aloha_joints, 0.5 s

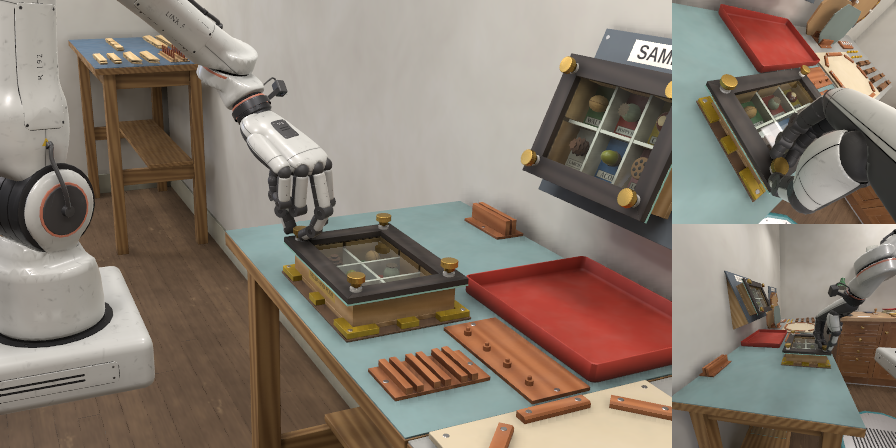R joints -30 -3 130 -63 72 94, 468 83 90, 0 0 -100, 50 -87 0, 16, tips 19 49 175, 34 86 177, 8 86 177, -14 57 90, -30 56 82. Torso joints 469. Base. Camera 14 -1145 555, 37 87 -33, 92 -39 1
[-0.526, -0.057, 2.265, -1.106, 1.265, 1.644, 0.12, 0.019, 0.049, 0.175, 0.034, 0.086, 0.177, 0.008, 0.086, 0.177, -0.014, 0.057, 0.090, -0.030, 0.056, 0.082, 0.469, 0.000, 0.000, 0.000]

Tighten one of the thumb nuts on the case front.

[-0.497, 0.164, 2.009, -1.036, 1.668, 1.856, 0.00, 0.025, 0.066, 0.170, 0.032, 0.077, 0.175, 0.008, 0.076, 0.173, -0.014, 0.058, 0.083, -0.030, 0.058, 0.075, 0.469, 0.000, 0.000, 0.000]
